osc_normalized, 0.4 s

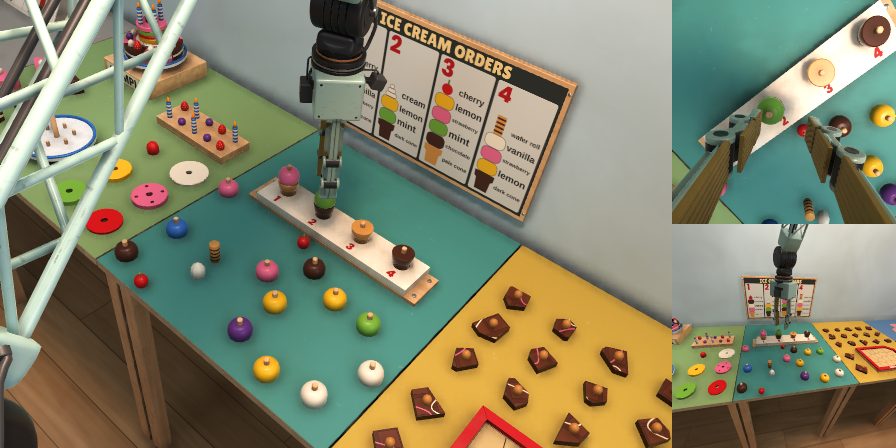R 809 282 146, 1 0 -100, -71 -71 -1, 59. Camera 62 -288 883, 60 43 -67, 64 -76 9

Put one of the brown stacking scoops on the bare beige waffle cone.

[-0.412, -0.283, -0.197, 0.000, 0.000, 0.000, 0.33]
